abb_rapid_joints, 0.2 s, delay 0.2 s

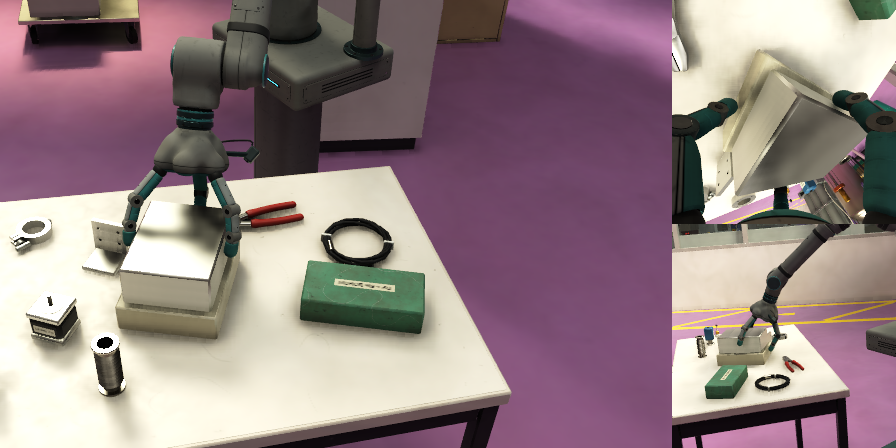R joints -46 23 24 84 -1 22 2, 559 458 87, 32 32 -89, 63 63 46, 154, tips 0 -81 180, 79 36 180, -83 40 180. Camera 1053 1355 935, -53 -57 -62, -77 64 7
MoveAbsJ [-46.1,23.2,24.0,84.0,-1.3,21.8,2.0], vmax, fine, tool0;
g_MoveTo 153.7;
Set_thumb [0.0,-81.0,179.9];
Set_index [79.3,36.3,180.0];
Set_middle [-82.7,40.1,180.0];

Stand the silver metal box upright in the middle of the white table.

MoveAbsJ [-46.2,17.1,23.7,88.3,-1.4,23.6,2.2], vmax, fine, tool0;
g_MoveTo 184.5;
Set_thumb [0.0,-106.6,178.8];
Set_index [91.6,52.4,178.9];
Set_middle [-91.7,52.1,179.0];
